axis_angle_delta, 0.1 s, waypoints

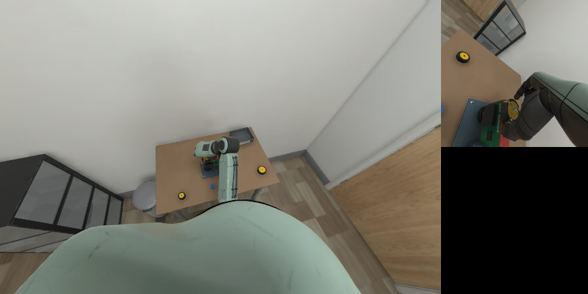R 457 296 153, 32 11 -94, -25 97 2, 44, tips 20 13 149, 20 100 150, 8 53 90, -13 48 80. Base. Head 26 54. Camera 96 32 854, 53 26 -81, 44 -90 0

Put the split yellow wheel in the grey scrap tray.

position: 0.0 0.0 0.0; gripper: 4.2; thumb: 0.0 0.4 0.0; index: 0.0 -0.3 0.0; middle: 0.0 0.0 0.1; ring: 0.0 0.0 0.1
base: 0.0 0.0 0.0
head: -0.1 0.0
